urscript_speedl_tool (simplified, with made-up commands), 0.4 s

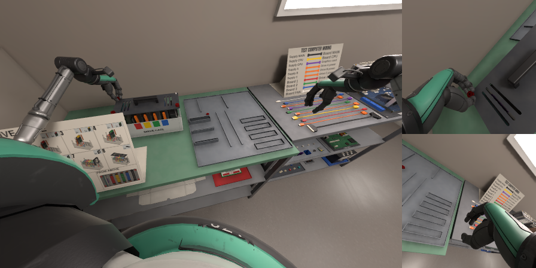R 434 334 418, 1 100 -1, 2 1 100, 28, tips 15 25 124, 24 68 125, 7 68 125, -10 40 66, -21 39 60. L -412 387 559, -2 100 -1, -4 -1 -100, 9, tips 16 -33 124, 23 -56 125, 5 -58 125, -9 -40 61, -20 -39 55. Base. Head 17 49. Camera 571, 0 77 64, 100 1 0

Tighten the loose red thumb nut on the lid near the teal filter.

right: speedl(in_tool([0.000, 0.000, 0.000, 0.00, 0.00, 0.00]), a=5)
right: rq_move(182)
right: set_thumb([0.000, 0.000, 0.000])
right: set_index([0.000, 0.000, 0.000])
right: set_middle([0.000, 0.000, 0.000])
right: set_ring([0.000, 0.000, 0.000])
right: set_little([0.000, 0.000, 0.000])
left: speedl(in_tool([-0.004, 0.003, 0.003, 0.01, 0.00, 1.80]), a=5)
left: rq_move(235)
left: set_thumb([0.000, 0.028, 0.009])
left: set_index([0.003, -0.016, 0.006])
left: set_middle([-0.001, -0.015, 0.006])
left: set_ring([0.000, 0.001, 0.000])
left: set_little([-0.002, 0.000, 0.000])
set_base([0.000, 0.000, 0.000])
set_head([0.00, 0.00])
